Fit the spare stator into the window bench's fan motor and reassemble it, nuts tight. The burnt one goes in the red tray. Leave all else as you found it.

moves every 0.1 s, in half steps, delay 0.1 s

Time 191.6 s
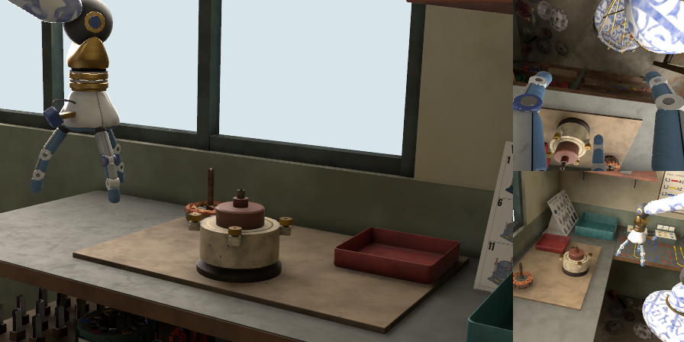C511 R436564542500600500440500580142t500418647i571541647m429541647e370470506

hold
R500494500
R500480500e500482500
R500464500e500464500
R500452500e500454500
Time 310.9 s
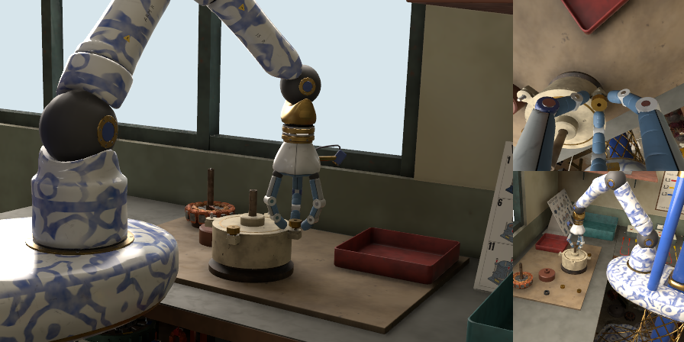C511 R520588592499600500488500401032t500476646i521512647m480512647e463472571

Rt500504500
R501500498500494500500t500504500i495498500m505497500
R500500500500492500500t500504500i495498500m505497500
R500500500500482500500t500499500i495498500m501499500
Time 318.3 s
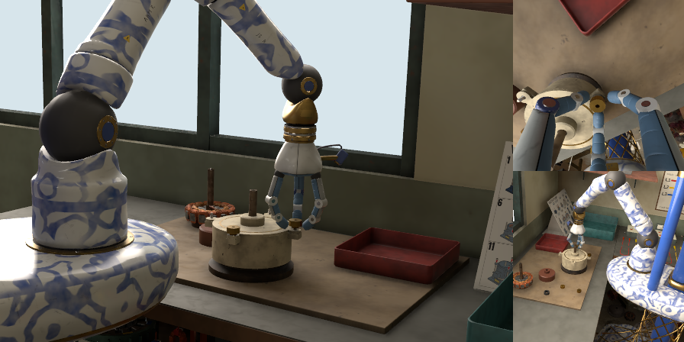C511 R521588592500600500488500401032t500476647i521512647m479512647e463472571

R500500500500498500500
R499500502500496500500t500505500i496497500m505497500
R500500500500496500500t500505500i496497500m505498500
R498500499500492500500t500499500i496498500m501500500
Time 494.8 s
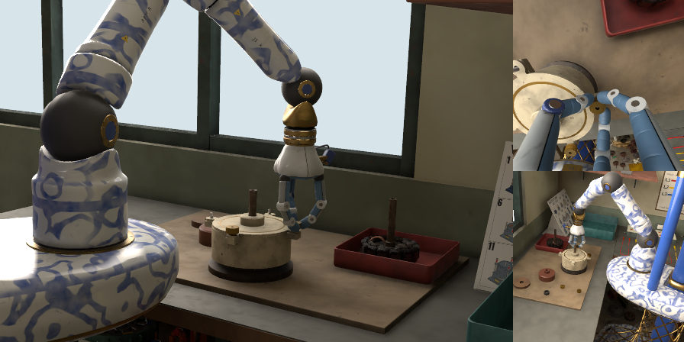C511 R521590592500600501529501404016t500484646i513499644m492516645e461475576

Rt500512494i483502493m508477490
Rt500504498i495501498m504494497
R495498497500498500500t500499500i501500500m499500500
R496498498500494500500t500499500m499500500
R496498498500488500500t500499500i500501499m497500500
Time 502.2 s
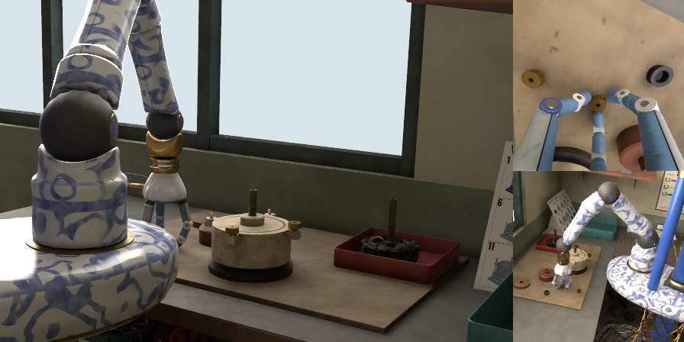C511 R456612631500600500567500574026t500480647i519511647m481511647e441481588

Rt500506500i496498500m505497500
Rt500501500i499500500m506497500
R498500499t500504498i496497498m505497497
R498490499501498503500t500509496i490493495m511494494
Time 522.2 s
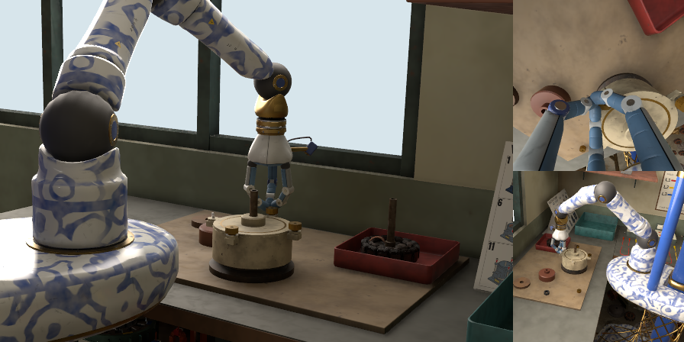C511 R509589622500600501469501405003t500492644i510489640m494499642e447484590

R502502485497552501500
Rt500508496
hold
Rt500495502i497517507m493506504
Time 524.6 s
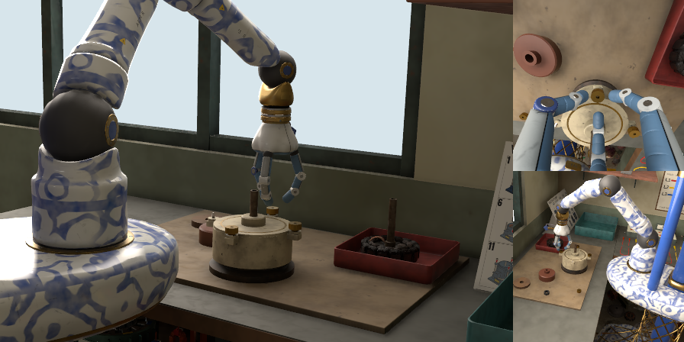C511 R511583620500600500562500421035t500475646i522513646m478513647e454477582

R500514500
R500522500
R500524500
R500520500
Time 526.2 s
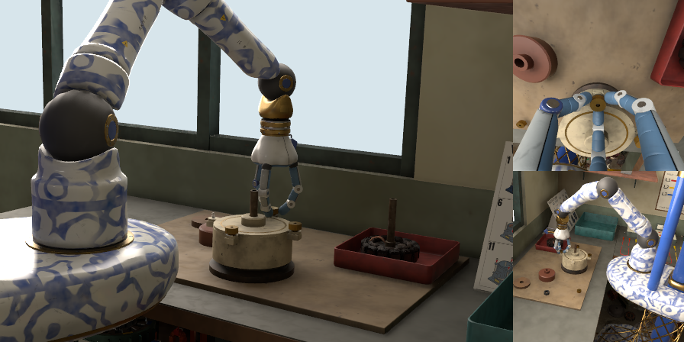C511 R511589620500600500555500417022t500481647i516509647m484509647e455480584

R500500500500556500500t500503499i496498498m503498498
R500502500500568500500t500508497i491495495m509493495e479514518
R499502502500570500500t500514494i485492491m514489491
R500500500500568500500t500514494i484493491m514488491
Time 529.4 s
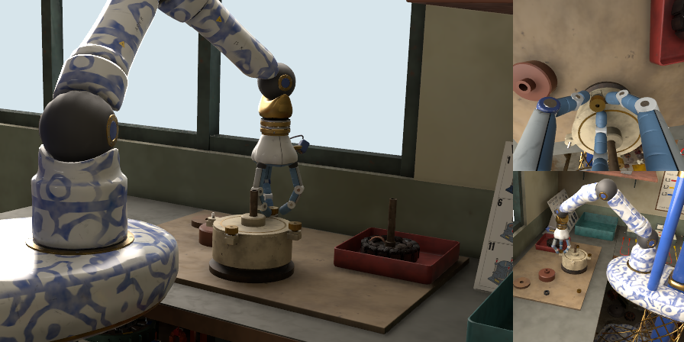C511 R511589620500600500532500405030t500477647i519511646m482515646e452481586

Rt500499500m498498500
R499500497t500506500i497498501m503496501
R498502499500502500500
R498502499500504500500t500506499i496498500m504497500
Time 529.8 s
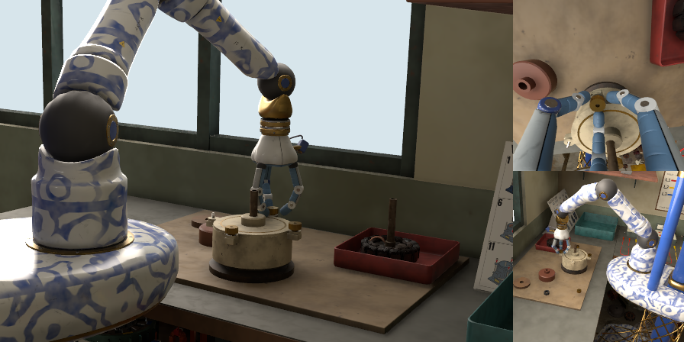C511 R511589620500600500531500405025t500480647i518510647m482511647e452481586

R500502500499504502500t500501500i495497500m505497500
R500502500499506502500i495497500m505497500
R500502500500512500500t500502499i499499499m501499499
R500502500501526498500t500508497i493496496m507496496
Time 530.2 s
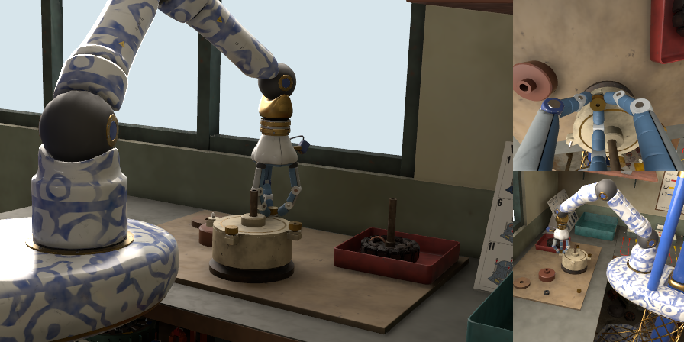C511 R511589620500600500526500403021t500480648i516508648m485509647e452481586

R500502500500550500500t500514494i486493492m513492492
R500502500500566500500t500516492i481491489m517489489e481514517
R500500500500572500500m515488490
R500500500500572500500i480493490m513486491
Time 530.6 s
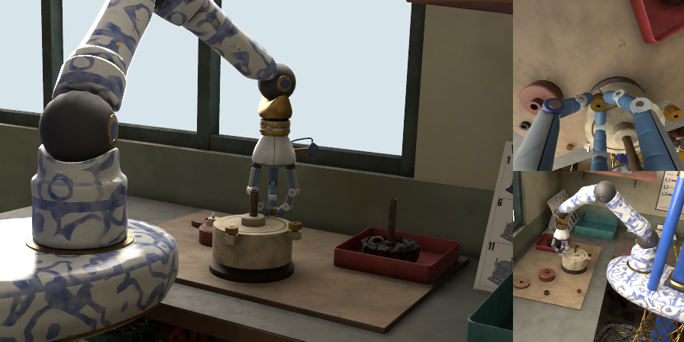C511 R511589620500600500483500401018t500483646i517505646m488512645e449484589

R499500497500572500500i480496490m512484491
R499498497500558500500i479498490m510482491
R498498499500530500500i479501491m508480491
Ri480503492m508478491
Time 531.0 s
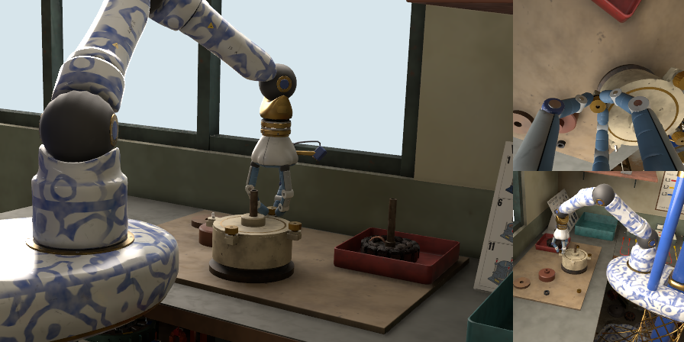C511 R511590620500600500447500415018t500483646i516501645m490514645e447486591

Ri480504492m507477491
Ri479505492m507476491
R497498501500510500500
R497498501500526500500t501515493i479507492m507475490
R497500501500528500500
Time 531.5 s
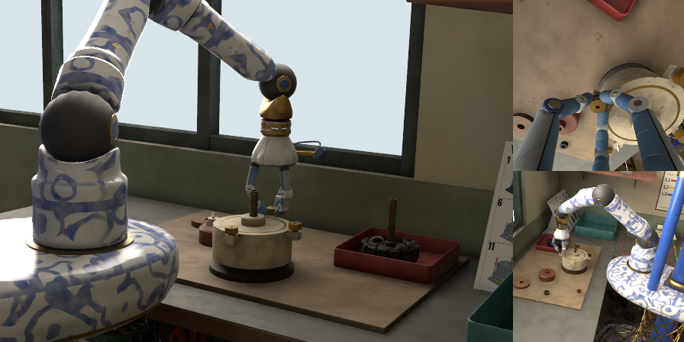C511 R511589619500600500443500418018t500482646i514505645m490514646e446486592

R496500503500516500500
Rt501516492i487495493m507476490
R499500502t501516492i494489495
Ri499487497
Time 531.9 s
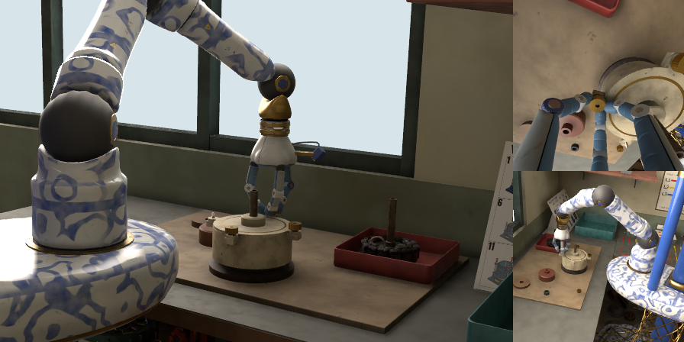C511 R511589619500600500434500425018t500481647i504515643m488510646e446486592

Rt500509497i498495499m506492496
R502500501500502500500t500501500i499501500m500501500
Rt500500499i500501500m499501500
R502500501500502500500t500499499i501501499m498500500
R500498500t500498500i502501500m498499500
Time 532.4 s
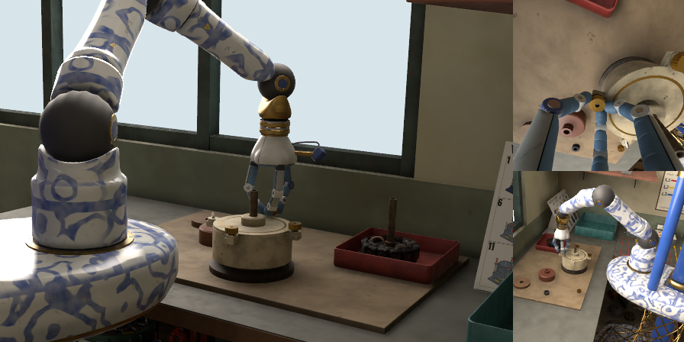C511 R511589619500600500433500425021t500480647i504517644m487513646e446486592

R500494500498502499500t500497500i503501500m497500500
R500484500498496499500t500495500i511502502m493501500
R500472500500486500500i513498502m493501500
R489466503502462501500t500498500i512496503
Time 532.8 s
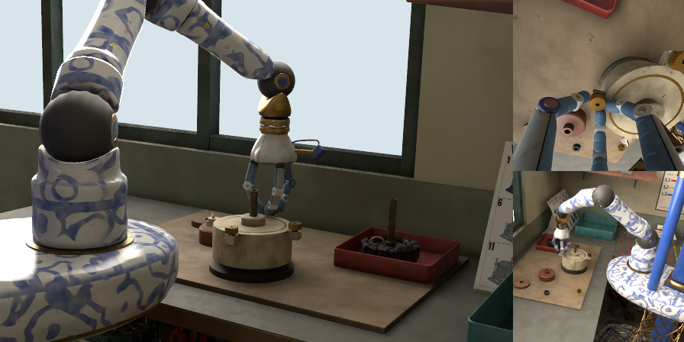C511 R511587620500600500435500424029t500475647i511518644m482513646e445485591

R472468505500432500500i508496502
R450476509500408500500
R429482509500400500500i502499500
R411490508499396502500
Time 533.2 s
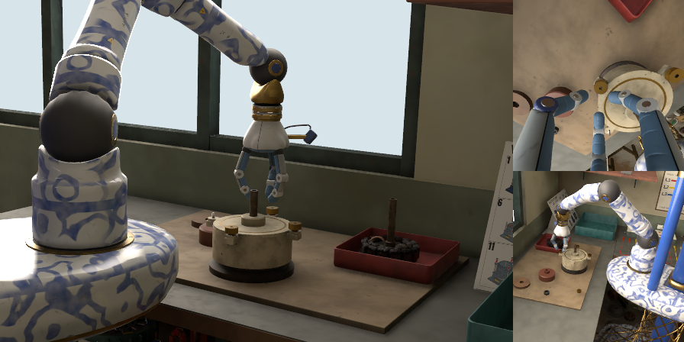C511 R503581621500600500481501402035t500474647i521513647m478513646e442477583

R401498505499398502500e466466463
R399508501500396500500
R397514496500396500500
R398518490499398502500
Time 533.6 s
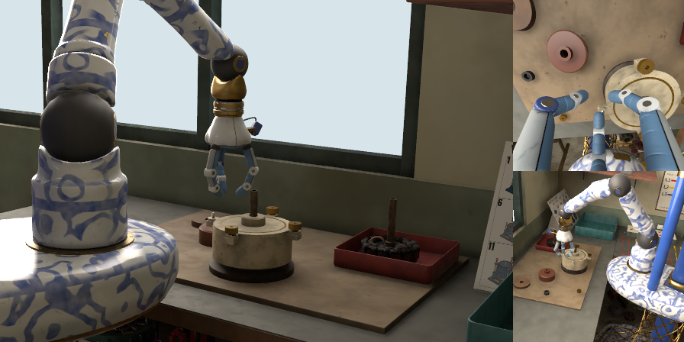C511 R482582622500600501555500416035t500474647i521513646m478513646e435470575

R401524484499398502500
R402532483499396502500
R407538478499398502500
R412544474499398502500
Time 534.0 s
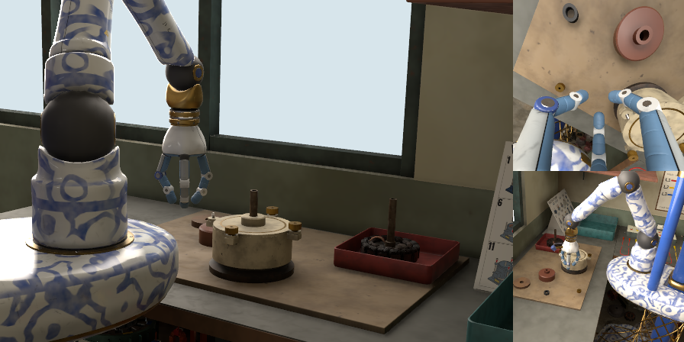C511 R461588619500600500597500477035t500474647i521513646m478513646e433466570

R419550473500398500500
R429552475500398500500
R448552478499406502500
R466546483501428503500
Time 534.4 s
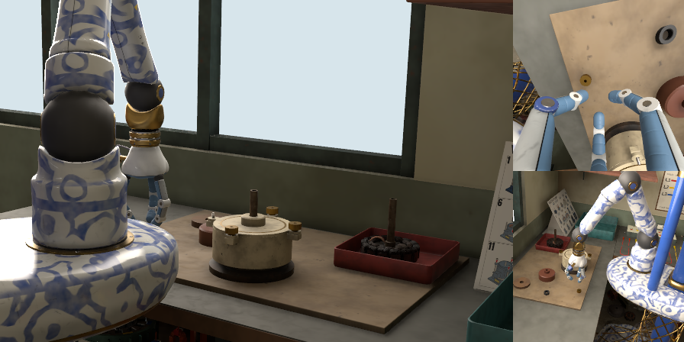C511 R445598613501600500587499549035t500474647i521513646m478513646e432468572

R480538491501458503500
R491524495499482502500
hold
hold
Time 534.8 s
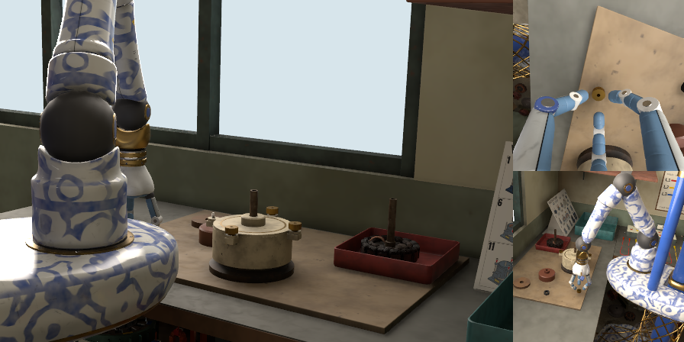C511 R441605612500600500570500571035t500474647i521513646m478513646e434470576

hold
hold
R500508500
R499516502
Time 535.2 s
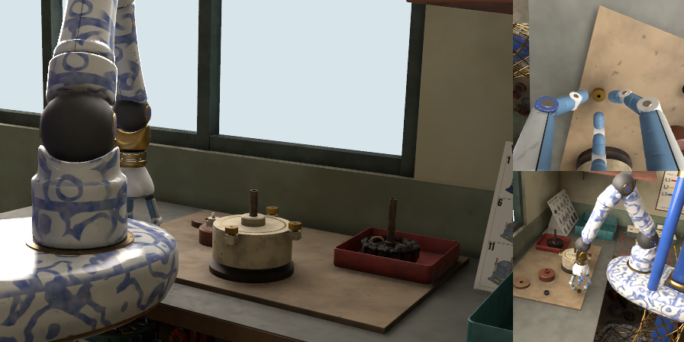C511 R441606611500600500570500571035t500474647i521513646m478513646e434471576

R499524502
R499524502
R500522500
R500516500
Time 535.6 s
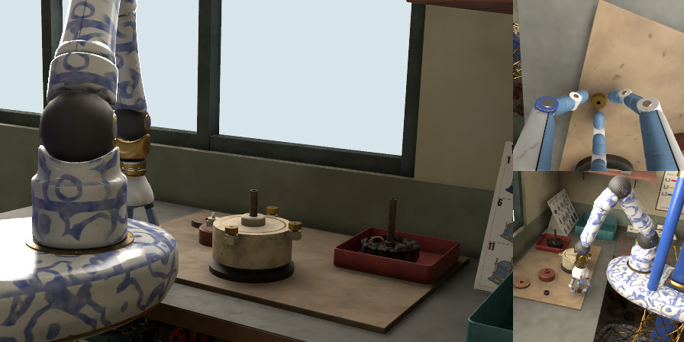C511 R441611612500600500571500571035t500474647i521513646m478513646e434474580

R500508500
Ri501500500
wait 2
Rt500506500i497497501m503497501
R500502500500498500500
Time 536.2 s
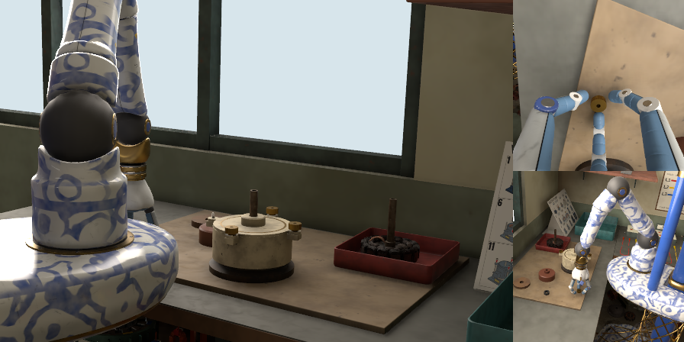C511 R441612612500600500570500571034t500475647i522513647m479513646e435474581

Ri496497500m504497500
R500502500500500500500t500506500i495497500m505497500
R501502498500502500500t500506500i494497500m506497500
Rt500506500m505497500
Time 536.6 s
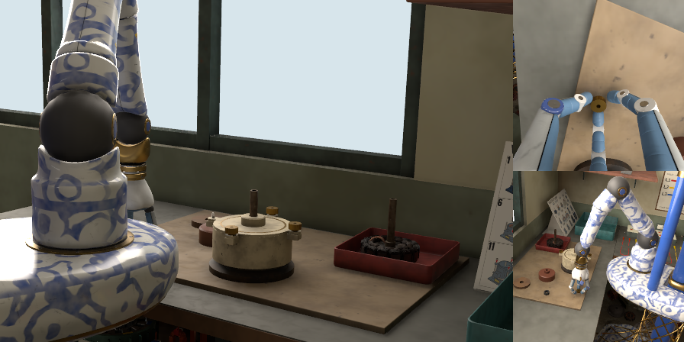C511 R441611612500600500570500571024t500483647i519511648m483510647e435474581

Rt500500499i493496499m501500499
R499502497t500503499i494497498m504497498
R499494497498496499500t500509496i488493494m511494494
R502482496498488499500t500514494i484490491m517491491
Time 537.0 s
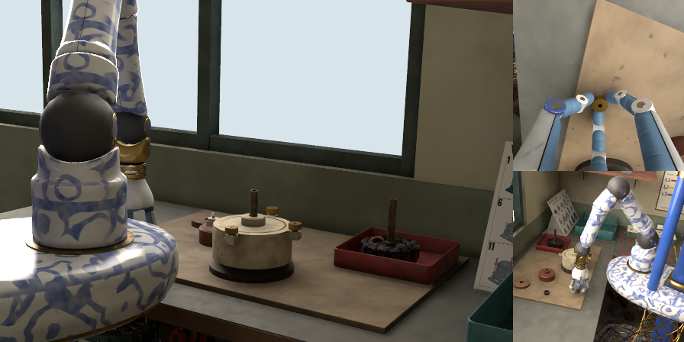C511 R441611612500600500570500572020t500485647i517510648m484509647e435474580

R505470498500460500500t500514493i482489490m519490490
R512464500500430500500m518490490
R521458500500408500500
R530454500500398500500
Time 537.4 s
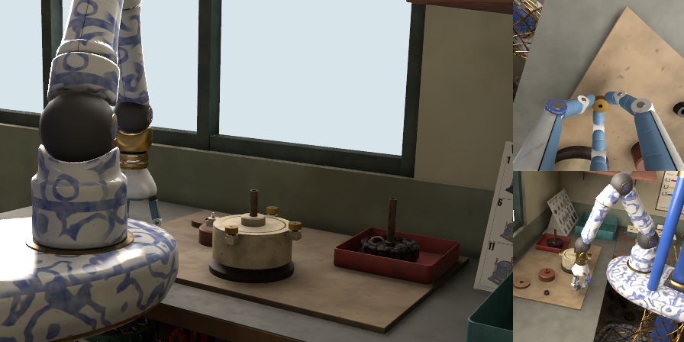C511 R443604612500600500532500595018t500486646i517510647m485509647e439469574

R540450497500392500500
R549450498500390500500
R556452499498392499500
R558454498498392499500e535486462
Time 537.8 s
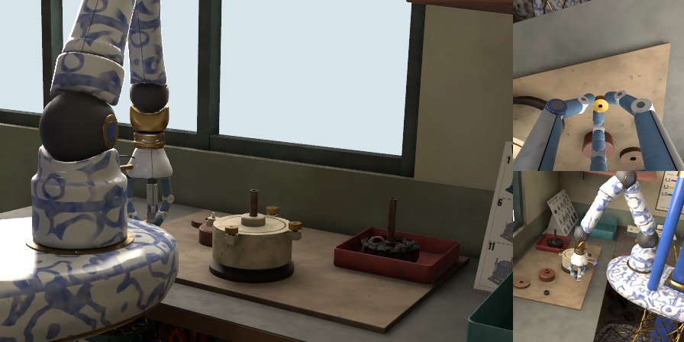C511 R453594611500600500455500589018t500486646i517510647m485509647e449465565

R560458499500394500500
R563460498500392500500
R564464496500392500500
R561466497500390500500
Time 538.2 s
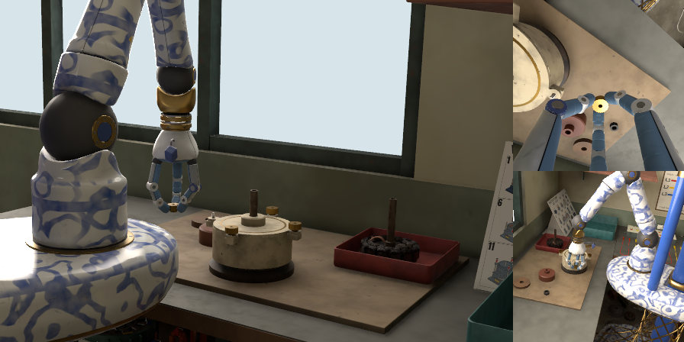C511 R466585611499600500405499531018t500486646i517510647m485509647e456463557

R558472498501392498500
R552478497501394498500
R545484497500400500500
R538490498500412500500
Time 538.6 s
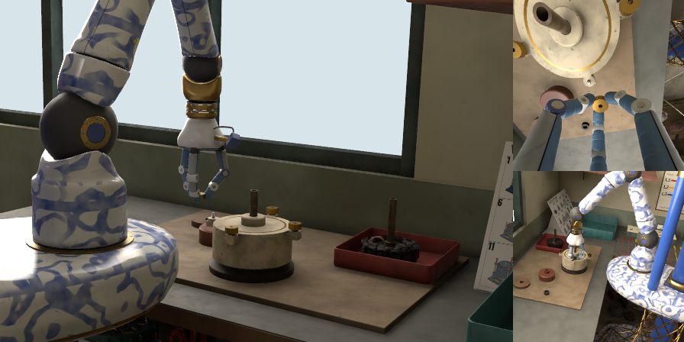C511 R477580610499600500410500456018t500486646i517510647m485509647e463463552

R528500499500444500500
R519508499501474498500
hold
R503502499
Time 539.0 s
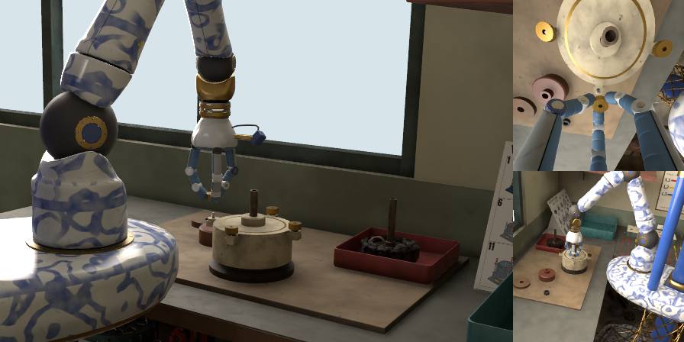C511 R481581610500600500425500434018t500486646i517510647m485509647e467464552

R500500500500500500500
hold
R500502500
R499508502
R501518503
